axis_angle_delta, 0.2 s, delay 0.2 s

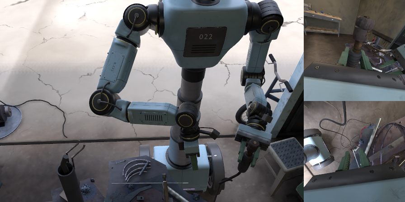R 411 -45 116, 34 18 -92, 94 -12 32, 27. L 456 112 200, 89 -45 -11, -45 -89 1, 33. Camera 909 -221 989, -68 3 -73, 4 100 0

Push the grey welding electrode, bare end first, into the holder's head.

right position: -0.5 -3.5 -4.3; rotation: -0.97 -0.21 0.10 11.4
left position: 0.0 0.0 0.1; rotation: 0.10 0.72 0.69 0.1; gripper: 0.0
